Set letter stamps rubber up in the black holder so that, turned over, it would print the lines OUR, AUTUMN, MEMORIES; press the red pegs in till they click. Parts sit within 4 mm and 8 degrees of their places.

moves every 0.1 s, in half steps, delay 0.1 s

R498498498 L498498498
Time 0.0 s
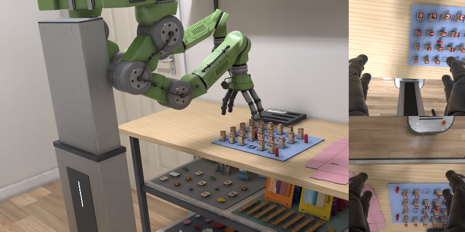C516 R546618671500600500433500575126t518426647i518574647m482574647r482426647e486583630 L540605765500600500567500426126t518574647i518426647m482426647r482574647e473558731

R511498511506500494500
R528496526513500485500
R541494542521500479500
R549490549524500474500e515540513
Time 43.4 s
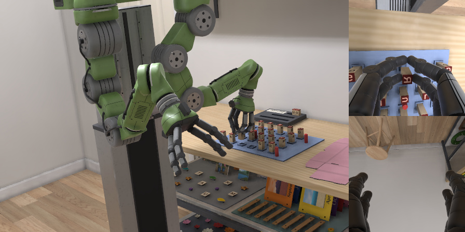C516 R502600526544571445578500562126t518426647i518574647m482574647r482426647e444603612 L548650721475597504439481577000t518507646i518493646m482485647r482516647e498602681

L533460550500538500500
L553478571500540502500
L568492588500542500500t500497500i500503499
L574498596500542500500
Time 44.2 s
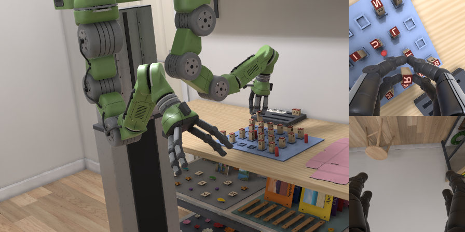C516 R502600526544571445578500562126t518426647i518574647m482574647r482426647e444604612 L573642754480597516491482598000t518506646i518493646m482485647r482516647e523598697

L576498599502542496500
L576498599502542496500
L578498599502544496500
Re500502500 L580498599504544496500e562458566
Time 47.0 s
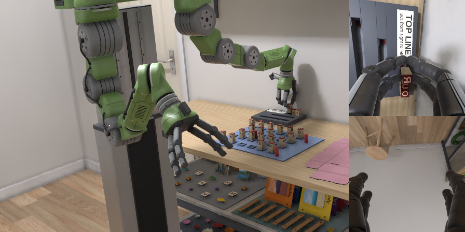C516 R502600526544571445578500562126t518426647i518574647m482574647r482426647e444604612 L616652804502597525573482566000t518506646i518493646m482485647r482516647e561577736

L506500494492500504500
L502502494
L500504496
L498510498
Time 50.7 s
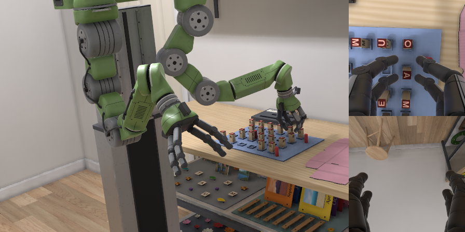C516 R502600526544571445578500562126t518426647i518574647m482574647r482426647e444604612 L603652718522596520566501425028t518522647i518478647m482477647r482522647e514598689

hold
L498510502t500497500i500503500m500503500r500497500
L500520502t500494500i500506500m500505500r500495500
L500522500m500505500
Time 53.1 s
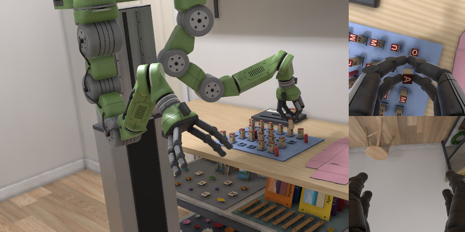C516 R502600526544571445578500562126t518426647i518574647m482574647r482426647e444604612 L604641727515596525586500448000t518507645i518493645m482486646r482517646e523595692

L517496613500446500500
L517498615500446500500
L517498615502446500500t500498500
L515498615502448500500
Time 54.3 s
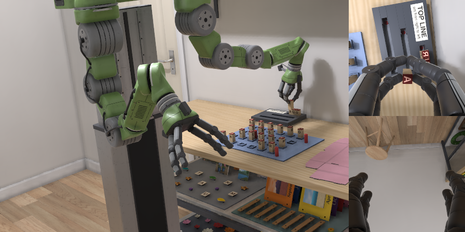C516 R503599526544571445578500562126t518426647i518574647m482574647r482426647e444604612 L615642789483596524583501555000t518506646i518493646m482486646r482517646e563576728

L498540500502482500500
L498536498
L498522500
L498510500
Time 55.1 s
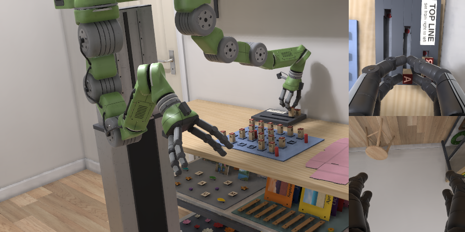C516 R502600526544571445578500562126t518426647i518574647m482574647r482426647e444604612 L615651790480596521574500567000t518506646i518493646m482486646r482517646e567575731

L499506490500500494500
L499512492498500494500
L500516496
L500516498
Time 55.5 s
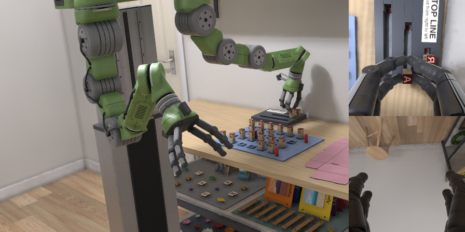C516 R502600526544571445578500562126t518426647i518574647m482574647r482426647e444604612 L615653789483596521574499567000t518506646i518493646m482486646r482517646e565578730

L500514498
L500510498
L498506498
L498502500
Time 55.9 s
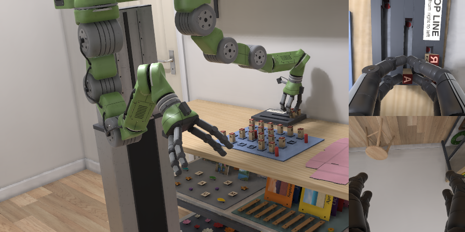C516 R502600526544571445578500562126t518426647i518574647m482574647r482426647e444604612 L616656788483596520574499567000t518506646i518493646m482486646r482517646e566578730

L496500500
hold
hold
L498498500
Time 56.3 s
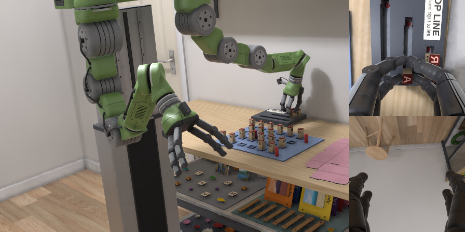C516 R502600526544571445578500562126t518426647i518574647m482574647r482426647e444604612 L615657788483596520574499567000t518506646i518493646m482486646r482517646e566578730

hold
Lt500502500i500499500m500502499r500497499
L498496500t500510501i500491501m500496500r500502500
L498494500t500514501i500486501m500492500r500505500
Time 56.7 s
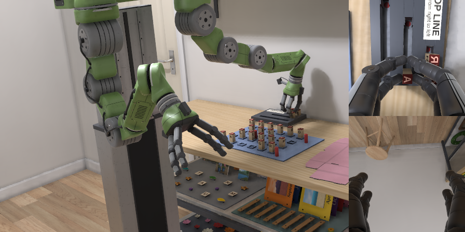C516 R502600526544571445578500562126t518426647i518574647m482574647r482426647e444604612 L616657788483596520574499567003t518510646i518491646m482485647r482517647e566578730

L496490498t500512500i500487501r500505500
L496476494500496500500m500495500
L493462490500492500500
L488460473500478500500
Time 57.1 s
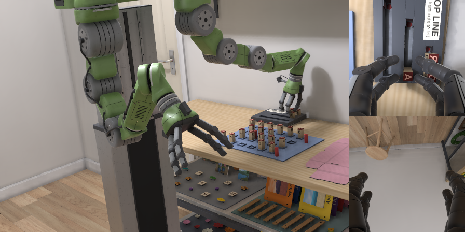C516 R502600526544571445578500562126t518426647i518574647m482574647r482426647e444604612 L615653788483596520573498569027t518521646i518479647m482478646r482522647e565578730

L483470453500460502500
L480482433500444502500
L475492419500436502500
L472498410498432504500
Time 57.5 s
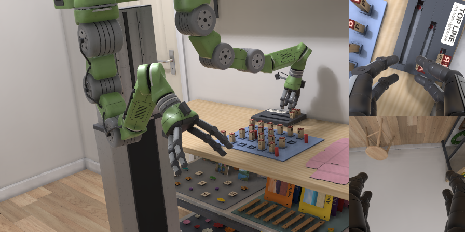C516 R502600526544571445578500562126t518426647i518574647m482574647r482426647e444604612 L611648774477596513543498590028t518522646i518478647m482478646r482522647e562582723

L472498410498432504500
L474498409498432502500
L476500411496432502500
L476500411496432502500
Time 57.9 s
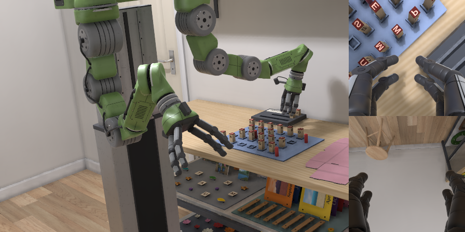C516 R502600526544571445578500562126t518426647i518574647m482574647r482426647e444604612 L606648755473596500495498600028t518522646i518478647m482478646r482522647e556587715

L478502411496430502500
L481506419496430502500
L484512431496434502500
L487520451496448502500
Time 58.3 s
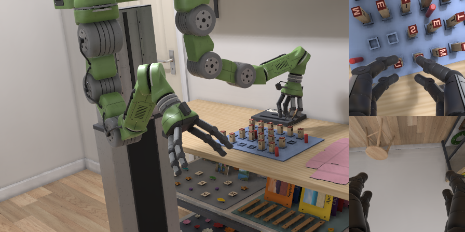C516 R502600526544571445578500562126t518426647i518574647m482574647r482426647e444604612 L602649737476596486448499585028t518522646i518478647m482478646r482522647e549592709

L492522470498466502500
L495514488498482500500
hold
L498500500
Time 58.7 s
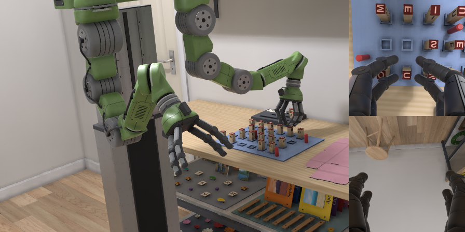C516 R503600526544571445578500562126t518426647i518574647m482574647r482426647e444604612 L601652733478596481434500575028t518522646i518478647m482478646r482522647e547596708

hold
L498500500t500498500i500504500m500503500r500497500
L496508500500500500500t500496500i500506500m500505500r500495500
L496518500t500496500r500495500
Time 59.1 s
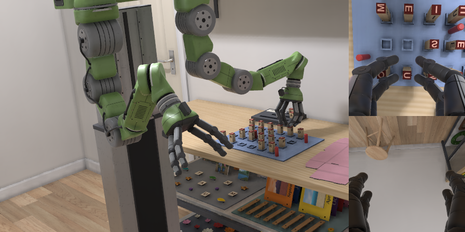C516 R502600526544571445578500562126t518426647i518574647m482574647r482426647e444604612 L601653733478596481435500576023t518520646i518481647m482480647r482520647e547597708

L498520500t500496500i500506500m500505500r500495500
L498516500t500496500i500506500m500505500r500495500e500502500
Lt500496500i500506499m500505500r500495500e498498500
L496502500t500496501i500506500m500500499r500500499
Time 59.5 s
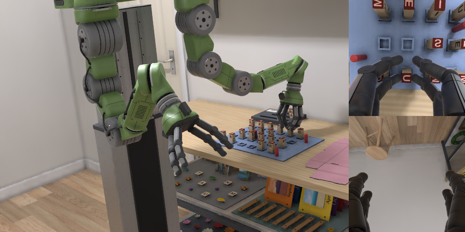C516 R503600526544571445578500562126t518426647i518574647m482574647r482426647e444603612 L601657733478596481434500575011t518515646i518488647m482484647r482516647e547597708

Lt500496501i500506500m500499500r500500499
Lt500495500i500505500
Lt500494499i500505499
Lt500494500i500503500
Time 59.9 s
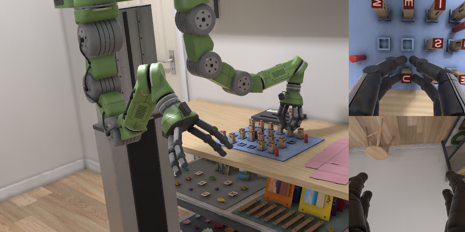C516 R502600526544571445578500562126t518426647i518574647m482574647r482426647e444603612 L601657733478596481434500576000t518509647i518494647m482483647r482516646e547598708

Lt500498499i500503499m500504499r500497499
Lt500495497i500509495m500511496r500491497
Lt500498498i500506497m500506498r500495499
Lr500496499
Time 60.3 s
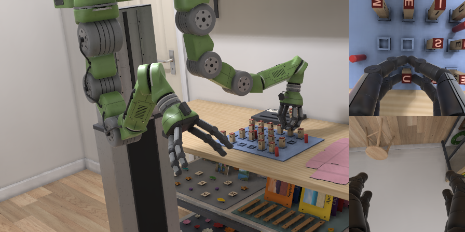C516 R502600526544571445578500562126t518426647i518574647m482574647r482426647e444603612 L601657733478596481434500576000t518507646i518495646m482485646r482515646e547598708

L498494500
L498486500i500504498
L498466500500502500500
L498444504500508500500
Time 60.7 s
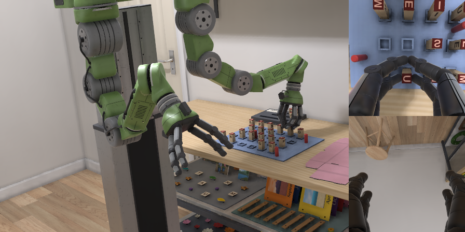C516 R503600526544571445578500562126t518426647i518574647m482574647r482426647e444603612 L601654733478596481435500576000t518508646i518495646m482485646r482516646e547596708

L497436518500530500500
L498438538500552500500t500498499
L504458568500564502500
L512476597500568500500
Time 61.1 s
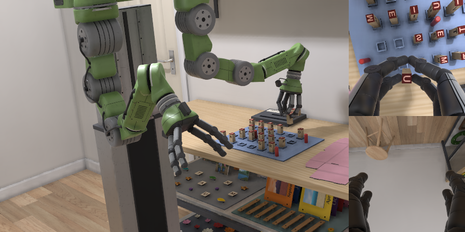C516 R502600526544571445578500562126t518426647i518574647m482574647r482426647e444603612 L602642741473596489463500593000t518508646i518495646m482485646r482516646e551586711

L516492621500570500500
L519498635500570500500
L519498639502570500500i500503499
L519496635502570498500
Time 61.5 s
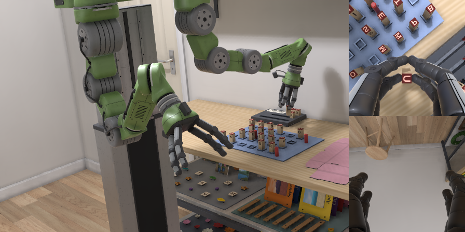C516 R503600526544571445578500562126t518426647i518574647m482574647r482426647e444603612 L606641769470595503513501599000t518508646i518495646m482485646r482516646e562578723

L518498621502572496500
Re500502500 L517502603502570496500e519454543
L513508571504564496500i500504498e506474524
L509516542504554496500e494504504
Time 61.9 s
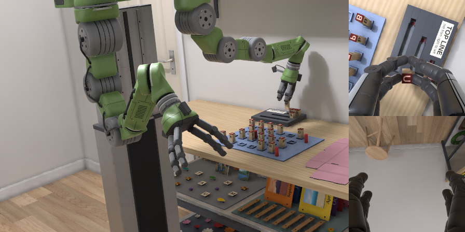C516 R502599526544571445578500562126t518426647i518574647m482574647r482426647e444604612 L610642789474595514554502584000t518508646i518495646m482485646r482516646e566570732

L503532518502540498500e490524495
L500540506502524498500e494522494
L500536500502512498500
L500524500
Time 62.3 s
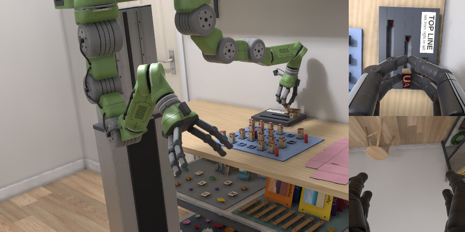C516 R502600526544571445578500562126t518426647i518574647m482574647r482426647e444604611 L611649793479596521574501567000t518508646i518495646m482485646r482516646e566573732

L498510500
hold
hold
L500502496500504494500
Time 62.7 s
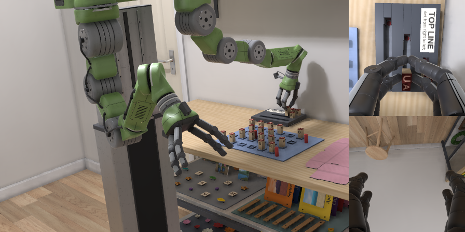C516 R502600526544571445578500562126t518426647i518574647m482574647r482426647e444604611 L612651793480596522574500567000t518508646i518495646m482485646r482516646e565573732

L502506494499506492500
L502512494500504494500
L500516498
L500518498
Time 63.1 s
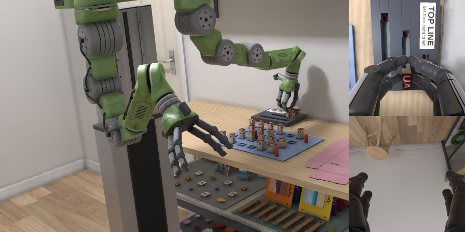C516 R502600526544571445578500562126t518426647i518574647m482574647r482426647e444604611 L612653792484596522576498565000t518508646i518495646m482485646r482516646e564576731

L500516496
L500510498
L498508498t500498499
hold
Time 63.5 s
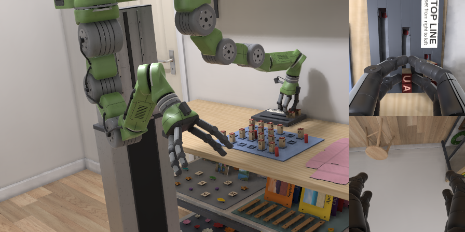C516 R502600526544571445578500562126t518426647i518574647m482574647r482426647e444604611 L613657792484596522576498565000t518508646i518495646m482485646r482516646e564577731

hold
hold
Lt500500499i500501499m500503499r500497499
L498496500t500506500i500493500m500499499r500501499
L498494500t500512500i500485501m500495500r500505500
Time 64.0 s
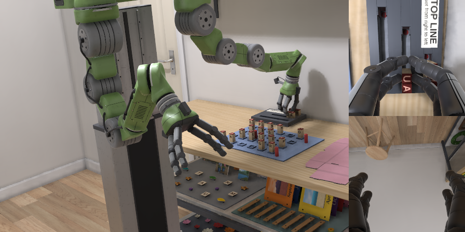C516 R502600526544571445578500562126t518426647i518574647m482574647r482426647e444604611 L613657792484596522576498565000t518510646i518494646m482484646r482516646e564577731

L496490500t500513501i500483501m500494500r500506500
L494476496500504500500t500508501i500489501
L490462493500508500500t500503500
L475462484498524500500
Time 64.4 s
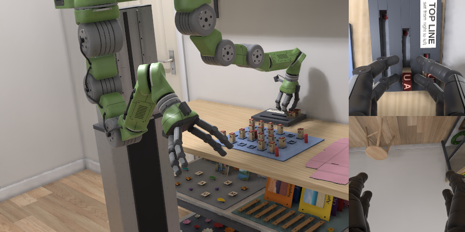C516 R502600526544571445578500562126t518426647i518574647m482574647r482426647e444604611 L613653792485596522578497563027t518522647i518479647m482479646r482521646e563577731

L458470473496540500500
L439484460496554498500
L429492450496564498500
L422498445494568502500
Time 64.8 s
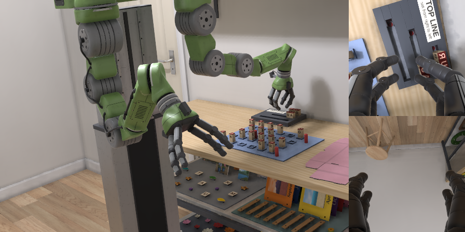C516 R502600526544571445578500562126t518426647i518574647m482574647r482426647e444604611 L603648785494597524593497536028t518522646i518479647m482478646r482522646e551583722

L424500443494568502500
L426502443494568502500
L426502443494568502500
L426502443496568504500
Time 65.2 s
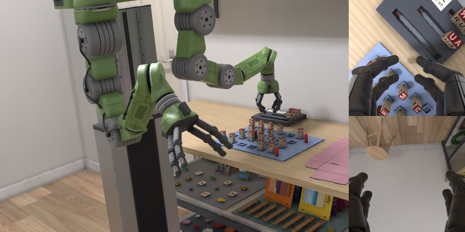C516 R502600526544571445578500562126t518426647i518574647m482574647r482426647e444604611 L588648773505598522599498486028t518522646i518479647m482478646r482522646e532590708

L426504443496568504500
Re500502500 L432508446494568504500e444488445
L443514452494566504500e457494455
L462522464496552504500e472506468
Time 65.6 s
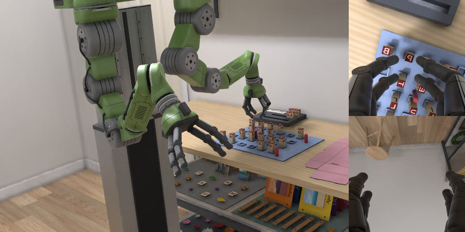C516 R502600526544571445578500562126t518426647i518574647m482574647r482426647e444604611 L574648761512598515580500441028t518522646i518479647m482478646r482522646e517589695

Re498498500 L479526479498534502500e485514483
L490518493498518502500e496508494
hold
hold
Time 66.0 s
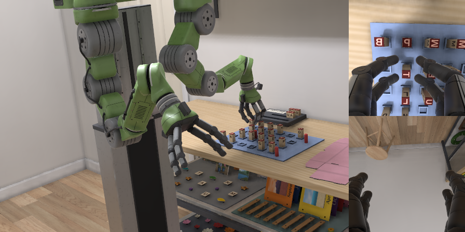C516 R502600526544571445578500562126t518426647i518574647m482574647r482426647e444604611 L569653757513599511565500424028t518522646i518479647m482478646r482522646e513591690

hold
L498508500t500498500i500503500m500502500r500498500
L498518502t500496500i500506500m500505500r500496500
L498522502t500496500r500496500
